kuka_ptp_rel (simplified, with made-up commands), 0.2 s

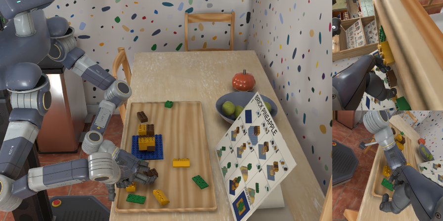R joints 96 58 -79 101 95 -94 -71, 341 -341 829, 0 0 -100, 26 97 0, 20, tips 17 23 106, 17 72 107, 6 43 74, -10 40 66, -22 39 59. L joints -20 50 -90 76 -16 -80 26, 437 -179 765, 78 35 -52, -41 91 0, 51, tips 15 -13 124, 24 -80 125, 6 -80 125, -10 -40 64, -21 -39 59. Torso joints 494. Base. Camera 512 -1270 1734, 0 84 -54, 100 -1 -2

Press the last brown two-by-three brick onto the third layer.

R: GRIP(19.9)
L: PTP_REL {A1 -0.32, A2 0.05, A3 0.17, A4 0.23, A5 0.08, A6 -0.46, A7 -0.11}
L: GRIP(51.6)
L: SET_ring({ring_x 0.0, ring_y -0.1, ring_z 1.4})
L: SET_little({little_x -0.7, little_y 0.0, little_z 1.1})
